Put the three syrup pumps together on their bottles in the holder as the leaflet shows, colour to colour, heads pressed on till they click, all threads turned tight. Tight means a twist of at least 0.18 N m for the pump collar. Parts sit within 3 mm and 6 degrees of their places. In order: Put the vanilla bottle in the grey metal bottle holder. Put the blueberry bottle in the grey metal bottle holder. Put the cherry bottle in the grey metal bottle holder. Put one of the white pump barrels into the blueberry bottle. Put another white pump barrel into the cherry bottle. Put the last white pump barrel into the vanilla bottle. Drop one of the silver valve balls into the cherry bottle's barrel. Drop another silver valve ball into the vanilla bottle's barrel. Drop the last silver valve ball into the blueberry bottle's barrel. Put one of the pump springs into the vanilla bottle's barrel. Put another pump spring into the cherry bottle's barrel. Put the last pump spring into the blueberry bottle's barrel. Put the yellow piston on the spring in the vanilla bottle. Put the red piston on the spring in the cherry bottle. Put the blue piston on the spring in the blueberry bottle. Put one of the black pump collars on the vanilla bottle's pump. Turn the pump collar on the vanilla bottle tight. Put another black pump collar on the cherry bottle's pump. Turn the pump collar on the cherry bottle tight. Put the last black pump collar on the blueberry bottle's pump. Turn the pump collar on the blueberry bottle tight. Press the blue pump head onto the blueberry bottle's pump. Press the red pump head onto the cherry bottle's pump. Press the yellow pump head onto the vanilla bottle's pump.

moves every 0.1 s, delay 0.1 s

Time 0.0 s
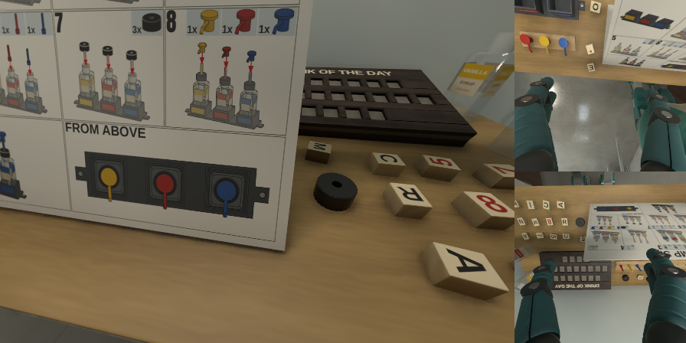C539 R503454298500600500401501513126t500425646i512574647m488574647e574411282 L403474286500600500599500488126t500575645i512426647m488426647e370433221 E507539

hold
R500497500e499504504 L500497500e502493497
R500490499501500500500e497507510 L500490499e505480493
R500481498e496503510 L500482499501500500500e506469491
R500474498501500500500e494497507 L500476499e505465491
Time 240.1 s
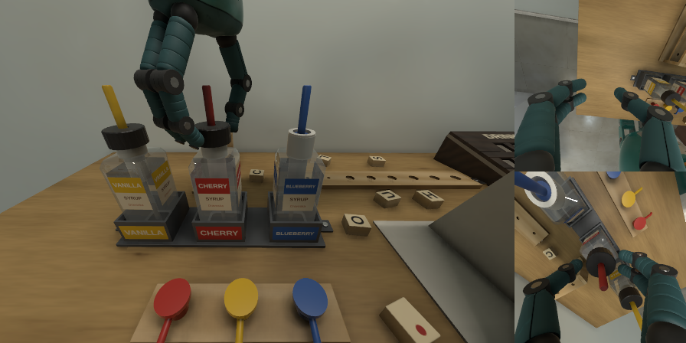C530 R490518300497600495455495411052t500465645i512534647m488534646e564441297 L410494312500600501600500508040t500529645i512472647m488472646e372444248 E500530

R499501500500446500500
R499500500500445500500
R499501500501446500500e495507502
R499500500501449500500
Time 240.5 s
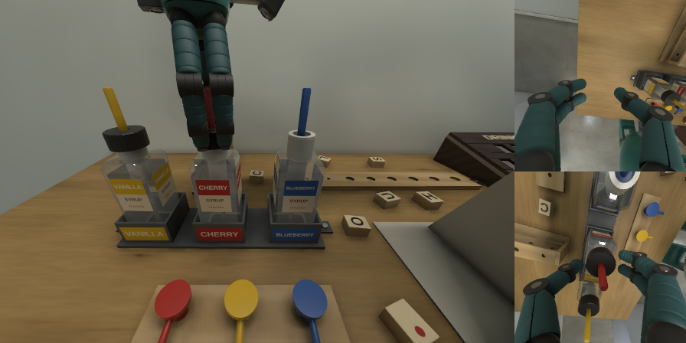C530 R490519300502600495535494406052t500465645i512534647m488534646e562447298 L410494312500600501600500508040t500529645i512472647m488472646e372444248 E500530

R499500499500459500500
R500500499500471500500
R500500500500484500500
hold
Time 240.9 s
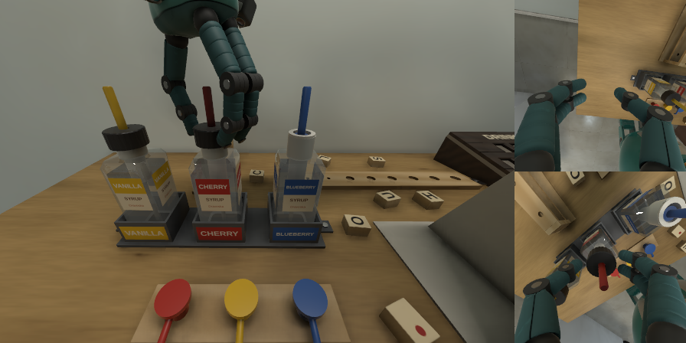C530 R490518300504600497583495445052t500465645i512534647m488534646e561449298 L410494312500600501600500508040t500529645i512472647m488472646e372444248 E500530

hold
hold
R500499500501501501500t500505500i500495500m500495500
R500499501502500502500e503495499
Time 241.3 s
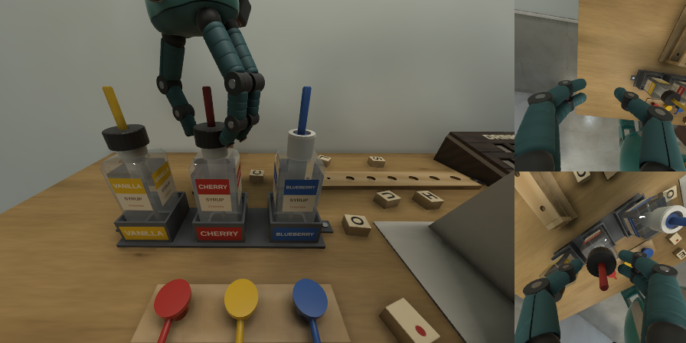C530 R490518300504600497585495448051t500465645i512534647m488534646e561449298 L410494312500600501600500508040t500529645i512472647m488472646e372444248 E500530

Rt500505500i500495500
Rt500505500i500495500m500496500
Rt500505500i500494500m500496500
R499500500500502500500t500505500i500494500m500496500
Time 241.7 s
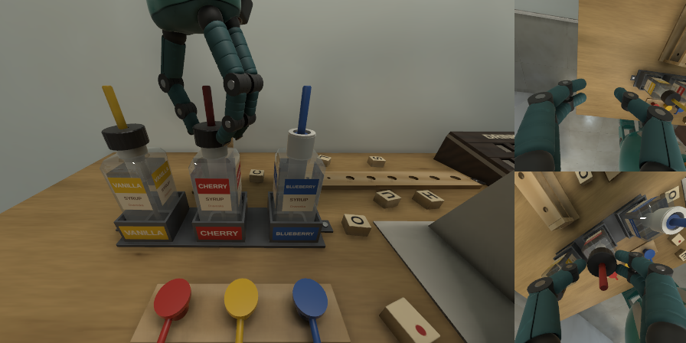C530 R490518300503600499586497449040t500472645i512528647m488529646e562447298 L410494312500600501600500508040t500529645i512472647m488472646e372444249 E500530

R500500500500511500500t500505500i500494500m500496500
R500500500500523500500t500504499i500497499m500498500
R500501500500537500500t500512496i500491497m500492498
R500501500500547500500t500520493i500485495m500486496e501492498
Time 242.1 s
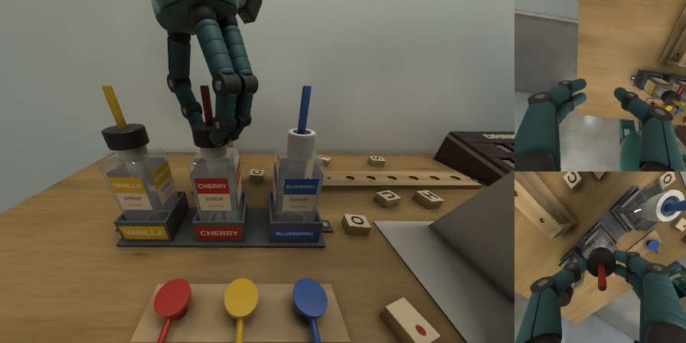C530 R490518300502600498570497429036t500474646i512526647m488527647e562447298 L410494312500600501600500508040t500529645i512472647m488472646e372444249 E500530

R501500500500552500500t500521492i500482494m500484495
R501500500500554500500t500521492i500482494m500483495e502492498
R501501500499555500500
R501500500499555500500e501490497
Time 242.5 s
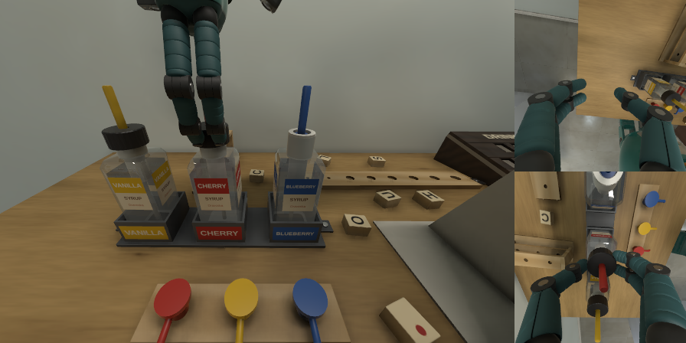C530 R490518300500600498498498400033t500476645i512525646m488526646e562444297 L410494312500600501600500508040t500529645i512472647m488472646e372444249 E500530

R500500500500554500500
R500500499500554500500e501487496
R501500499499555500500
R500500499499555500500
